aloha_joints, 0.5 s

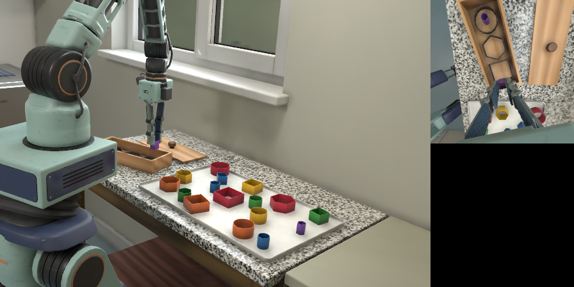R joints 8 36 20 109 -19 38 -62, 491 66 101, -1 0 -100, 100 -6 -1, 20. Torso joints 371. Base. Camera -702 -750 557, 85 43 -31, 47 -88 6
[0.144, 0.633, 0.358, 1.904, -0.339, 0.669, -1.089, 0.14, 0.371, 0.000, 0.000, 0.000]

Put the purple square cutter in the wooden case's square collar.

[0.102, 0.671, 0.349, 1.887, -0.352, 0.647, -1.055, 0.10, 0.371, 0.000, 0.000, 0.000]
